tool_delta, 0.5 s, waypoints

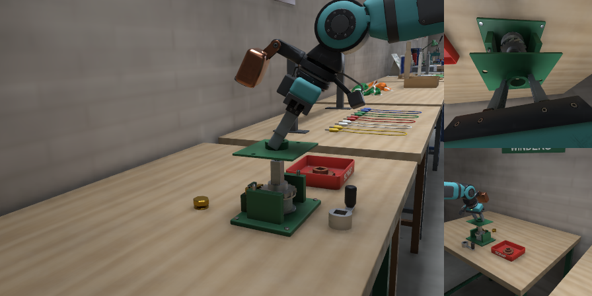R 97 151 702, -49 86 13, -27 0 -96, 42. Camera 302, -1 23 97, 100 5 0

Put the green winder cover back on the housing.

R506500511501499500490
